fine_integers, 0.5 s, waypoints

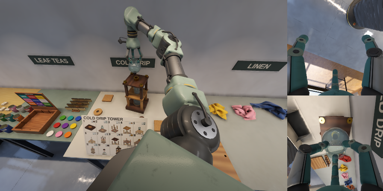R 494 -592 487, 3 -2 -100, -24 -97 1, 42, tips 0 -27 146, 26 15 146, -26 15 146. L 96 539 450, 0 0 -100, 0 -100 0, 142, tips 0 82 147, 71 -41 147, -71 -41 147. Base. Head -57 43. Camera 71 -70 774, 40 -61 -69, -84 -55 0
49438,-59165,48738,31004,-3844,452,4206,0,-2681,14596,2560,1517,14608,-2639,1533,14574,9628,53905,44984,-31410,4,52,14210,0,8200,14657,7107,-4106,14654,-7111,-4100,14653,0,0,0,-9905,7546

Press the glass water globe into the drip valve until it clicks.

48813,-59876,47074,31100,-3997,58,2714,0,-590,13662,-53,18,13257,-117,-30,13271,9596,53832,45025,-31408,7,65,14210,0,8202,14656,7109,-4108,14652,-7113,-4101,14652,13,1,2,-9897,7547
